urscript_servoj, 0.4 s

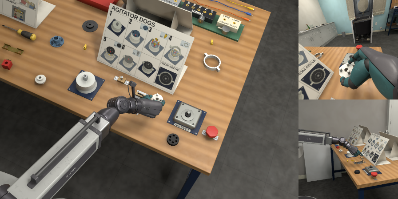R joints -1 80 39 131 38 -55, 742 -64 131, 74 17 -65, 21 -98 -1, 23, tips 14 15 122, 15 73 123, 7 33 70, -8 28 64, -17 31 57. Torso joints 617. Camera 64 -391 1377, 45 25 -86, 58 -81 7
servoj([-0.0178, 1.4037, 0.039, 2.2819, 0.6642, -0.9578])
rq_move(192)
set_thumb([0.014, 0.015, 0.122])
set_index([0.015, 0.073, 0.123])
set_middle([0.007, 0.033, 0.070])
set_ring([-0.008, 0.028, 0.064])
set_little([-0.017, 0.031, 0.057])
set_torso([0.617])

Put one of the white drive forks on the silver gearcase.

servoj([0.1812, 1.3661, 0.058, 2.4321, 0.4818, -1.1955])
rq_move(233)
set_thumb([0.015, 0.033, 0.118])
set_index([0.017, 0.056, 0.120])
set_middle([0.007, 0.032, 0.071])
set_ring([-0.008, 0.028, 0.062])
set_little([-0.017, 0.031, 0.058])
